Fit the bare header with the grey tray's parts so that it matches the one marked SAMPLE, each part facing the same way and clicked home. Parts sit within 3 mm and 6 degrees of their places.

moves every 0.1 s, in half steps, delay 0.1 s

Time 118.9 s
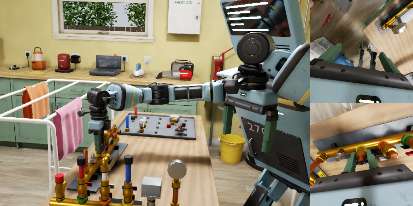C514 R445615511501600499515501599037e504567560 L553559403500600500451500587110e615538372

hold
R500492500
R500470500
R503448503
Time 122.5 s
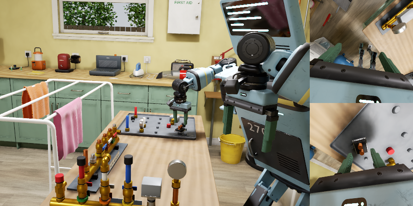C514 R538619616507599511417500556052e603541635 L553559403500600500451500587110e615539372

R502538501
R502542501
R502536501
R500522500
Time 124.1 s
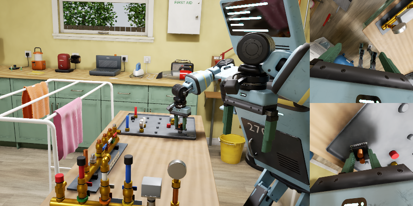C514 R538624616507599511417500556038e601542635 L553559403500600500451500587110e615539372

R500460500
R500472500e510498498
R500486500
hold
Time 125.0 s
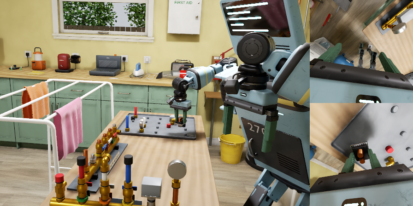C514 R537616616507599511418500557038e603540635 L553559403500600500451500587110e615539372

R474462466500522500500
R463462451500530500500e444506509
R458466445500534500500e434510508
R457472443500536500500e428510506
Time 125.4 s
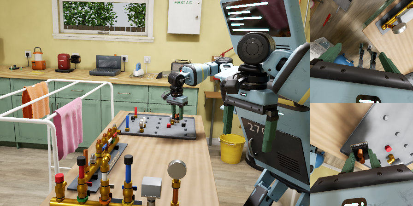C514 R530608606510599509432500573038e592541636 L553559403500600500451500587110e615539372

R457476443500536500500
R455480442502536501500
R457484443502536501500
R457484443500536500500
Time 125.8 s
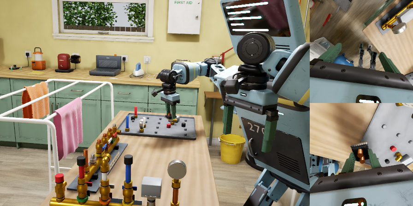C514 R521603593512599507454499589038e576543636 L553559403500600500451500587110e615539372

R457484443500536500500
R457486443500536500500e425528485
R455488442500536500500e429530483
R455486442499536502500e430526476
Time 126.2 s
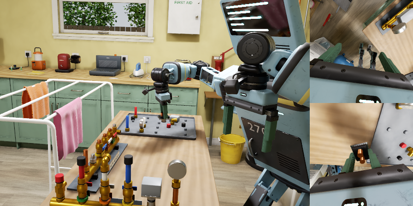C514 R511600581514599503481499598038e559548633 L553559403500600500451500587110e615539372

R457488443500536500500e430530473
R457490443500536500500
R455490442502534501500
R457492443502534501500
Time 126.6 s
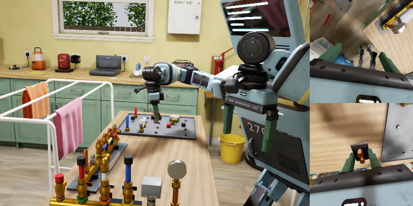C514 R501598568514599500508499600038e543555626 L553559403500600500451500587110e615539372

R457492443500536500500
R455492442499536502500
R455492442499536502500
R457492443500536500500
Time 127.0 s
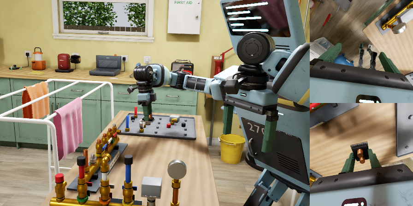C514 R491596555513599495535500594038e531561616 L553559403500600500451500587110e615539372

R455494445502536501500
R455496442502536501500
R455496442500536500500e458508447
R457496443499534502500e463504449
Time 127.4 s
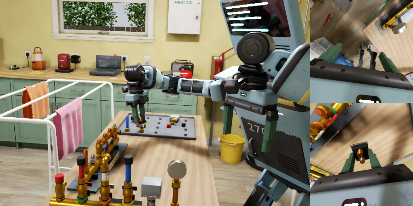C514 R481595542512599492560499580038e520564604 L553559403500600500451500587110e615539372

R455496445499534502500e466504448
R454498443499536502500
R455498442500536503500
R457498443502536501500
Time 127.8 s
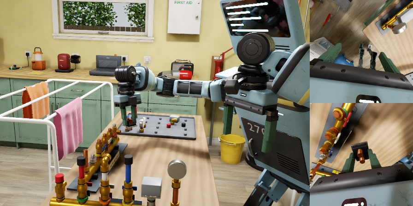C514 R471594530509599489579499561038e513565592 L553559403500600500451500587110e615539372

R455498445500536500500
R455500445499534502500
R455502445499534502500
R454502443500536503500
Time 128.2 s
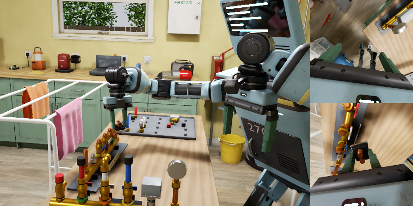C514 R462595517507599487593499538038e508565578 L553559403500600500451500587110e615539372

R454504443500536503500
R457508443499536502500
R455508445499536502500
R455512445500534500500
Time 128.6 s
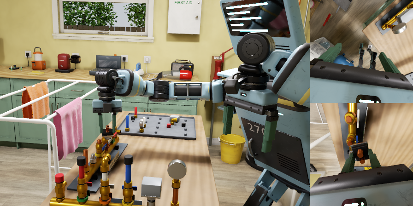C514 R452596505502599486599499511038e504564563 L553559403500600500451500587110e615539372

R455518445500534503500
R457524449500532503500
R468530464499524502500
R482530479499514502500
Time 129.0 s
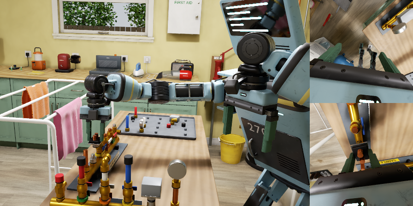C514 R443601494499599485599499488038e504562547 L553559403500600500451500587110e615539372

R492520493
hold
R500498500500500500500
hold
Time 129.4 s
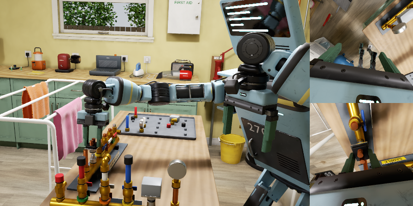C514 R442604493498599485599499485038e504563546 L553559403500600500451500587110e615539372

hold
R500504500
R500508500500502500500
R502512501
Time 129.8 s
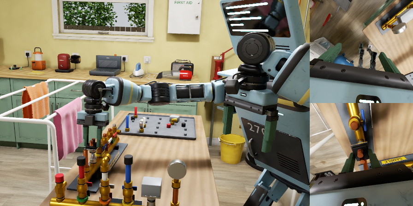C514 R442605493498599485599499484038e504563546 L553559403500600500451500587110e615539372

R502514501
R500518500
R500518500
R500522500
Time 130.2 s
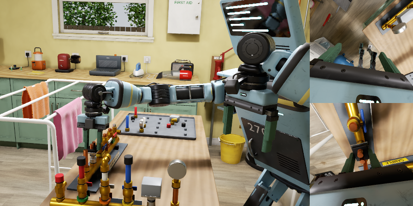C514 R442609493498599485599499484038e505566546 L553559403500600500451500587110e615539372

R500520500
R500520500
R499524502
R499526502
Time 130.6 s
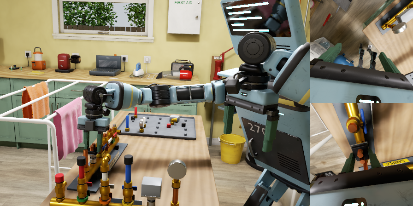C514 R442610493498599485599500484038e505566547 L554559403500600500451500587110e615539372

R499524502
R499514502
R499504502
R499498502503500500500
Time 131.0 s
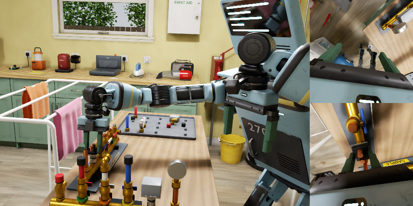C514 R442610493498599485599499484038e505566547 L553559403500600500451500587110e615539372

R499494502
hold
hold
R500498500500500500500
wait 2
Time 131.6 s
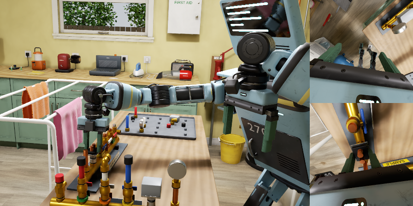C514 R442610493498599485599499484038e505566547 L553559403500600500451500587110e615539372

hold
R500500500500500500510
hold
hold
hold
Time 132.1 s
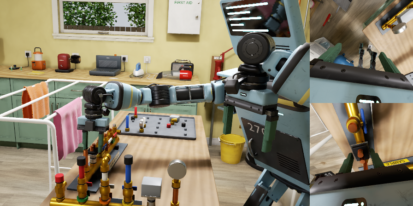C514 R442610493498599485599499484048e505566547 L553559403500600500451500587110e615539372

R502492501
R500472503
R504454511
R516448527503500500500
R527452548503502500491
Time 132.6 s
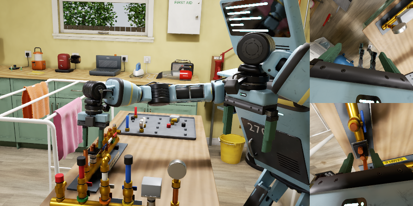C514 R443603494498599486599500484048e504563550 L553559403500600500451500587110e615539372

R536462569
R544474584501502498500
R548484588503504497500
R548490588
